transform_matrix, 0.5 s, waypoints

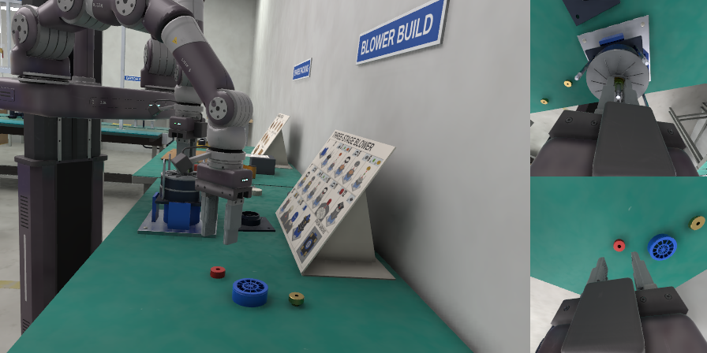R 582 -181 84, 0 -1 -100, 99 -13 0, 45. L 336 0 149, 0 0 -100, 20 -98 0, 18. Base. Camera 989 -755 326, -48 86 -18, 86 50 9
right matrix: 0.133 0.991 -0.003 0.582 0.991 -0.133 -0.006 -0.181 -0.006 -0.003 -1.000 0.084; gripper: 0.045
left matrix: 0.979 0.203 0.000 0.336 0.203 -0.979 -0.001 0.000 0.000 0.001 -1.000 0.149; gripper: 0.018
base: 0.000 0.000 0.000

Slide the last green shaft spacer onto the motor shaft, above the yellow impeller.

right matrix: 0.133 0.991 -0.003 0.582 0.991 -0.133 -0.008 -0.181 -0.008 -0.002 -1.000 0.084
left matrix: 0.979 0.203 0.001 0.336 0.203 -0.979 0.000 0.001 0.001 0.000 -1.000 0.149; gripper: 0.035
